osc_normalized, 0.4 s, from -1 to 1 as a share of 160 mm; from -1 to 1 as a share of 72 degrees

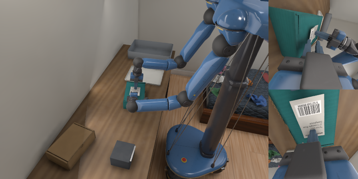R 549 -37 86, 7 1 -100, 99 10 7, 0. L 535 83 110, 10 -92 -37, 3 -37 93, 18. Base. Camera 355 1120 1004, 14 -77 -63, -98 -18 1

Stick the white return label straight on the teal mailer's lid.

[-0.022, 0.202, 0.075, 0.000, 0.000, 0.000, 1.00, -0.084, 0.391, 0.166, 0.002, -0.001, 0.105, 0.35, 0.000, 0.000, 0.000]
